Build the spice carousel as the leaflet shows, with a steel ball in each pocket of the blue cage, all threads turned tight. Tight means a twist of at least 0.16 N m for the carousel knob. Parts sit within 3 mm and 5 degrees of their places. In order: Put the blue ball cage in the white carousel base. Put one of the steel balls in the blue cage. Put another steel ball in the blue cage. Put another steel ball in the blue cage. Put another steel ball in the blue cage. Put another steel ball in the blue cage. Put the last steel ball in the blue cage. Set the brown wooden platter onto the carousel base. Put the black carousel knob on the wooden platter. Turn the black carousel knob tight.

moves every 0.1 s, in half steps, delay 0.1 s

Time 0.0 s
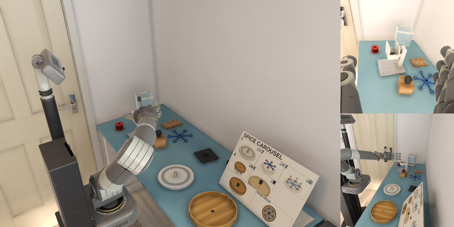C528 R454688612481529594596487523152t500408676i530590678m500590678r470590678e466644451

hold
R500496500
R500488500e500488500
R500476500e504476500
R500466500e504466500
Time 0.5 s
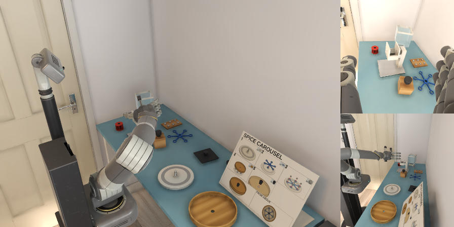C528 R454686612481529594596487523152t500408676i530590678m500590678r470590678e465643451

R500456500e492456501
R500450500e482450499
R500454500e488454501
R500460500e500460500
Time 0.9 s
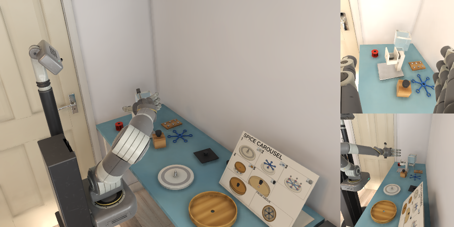C528 R454676612481529594596487523152t500408676i530590678m500590678r470590678e463634451

R500462500e504462500
R500460500e502462500
R500462500e502462500
R500460500e500462500
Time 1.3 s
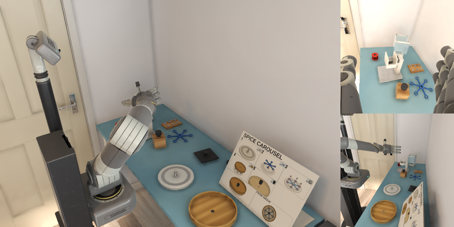C528 R454668612481529594596487523152t500408676i530590678m500590678r470590678e463625451

R500462500e502464500
R500462500e500462500
R500462500e500462500
R500462500e500462498
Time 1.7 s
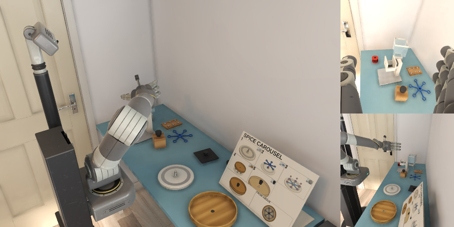C528 R454659612481529594596487523152t500408676i530590678m500590678r470590678e463616451

R500462498e502464500
R500462500e506464500
R500462500e502462500
R500462500e502462500
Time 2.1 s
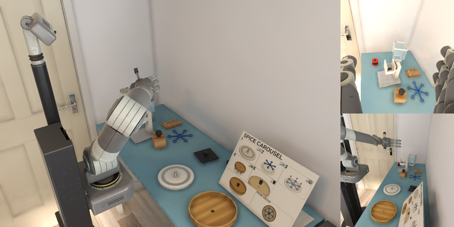C528 R454651612481529594596487523152t500408676i530590678m500590678r470590678e463608451

R498468500e512466499
R500478500e522476500
R502490500e514490499
hold
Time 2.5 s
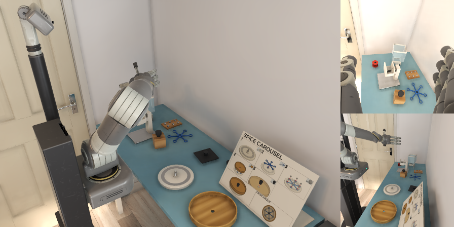C528 R454645612481529594596487523152t500408676i530590678m500590678r470590678e465600451

hold
hold
R500498500
hold
Ri500504499r500504499
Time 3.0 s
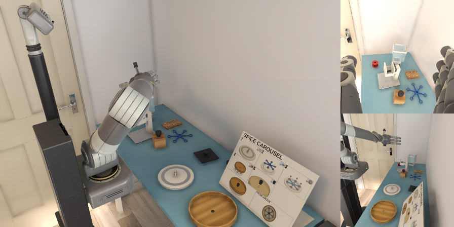C528 R454645612481529594596487523152t500408676i530590678m500590678r470590678e466600451

Ri500514494r500514494
Ri500522488r500522488
Ri500521488r500521488
Ri500516489r500516489
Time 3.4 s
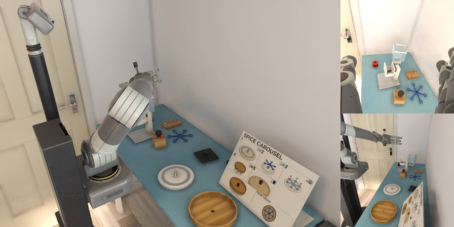C528 R454645612481529594596487523152t500408676i530606671m500590678r470606671e466600451

Ri500513490r500513490
Ri500509492r500509492
Ri500511491r500511491
Rt500502500i500507494m500499500r500507494
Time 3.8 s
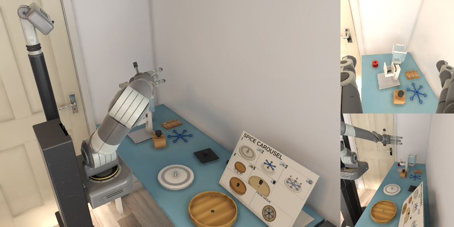C528 R454644612481529594596487523152t500407676i530619662m500590678r470619662e466600451

R502498502t500510500m500490500
R504494504t500512500m500488500
R507500508498500498500t500511499m500489499
R511512513496500496500t500509499m500490499
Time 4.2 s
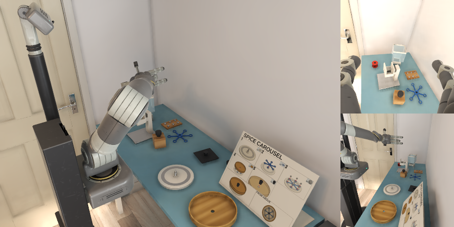C528 R454644612481529594596487523139t500417676i530625657m500580679r470625657e465600451

R516526521494500494500t500508500m500489500
R522536526494502494500t500507500m500488500
R524544528494502494500t500507500m500488500
R526548530491500493500t500507500m500488500
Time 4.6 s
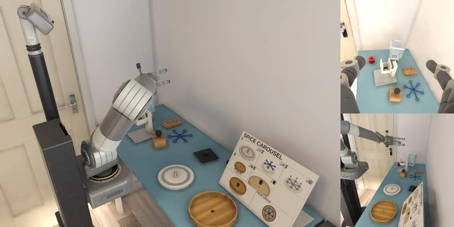C528 R458650617483534592596484524117t500426676i530625657m500567678r470625657e468598457

R526552530491500493500t500507500m500488500
R524554530491500493500t500508500m500488500
R526554530491500493500t500509500m500488499
R526554528491500493500t500509500m500488494
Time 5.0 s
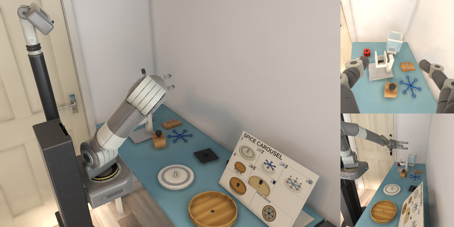C528 R464662624484540590595481526096t500434676i530625657m500552678r470625657e478599468

R524554528492500495500t500509499m500488488
R526554528490500495500t500509500m500487484
R526554528490500495500t500510500m500491488
R522554528492498495500t500510499m500496493
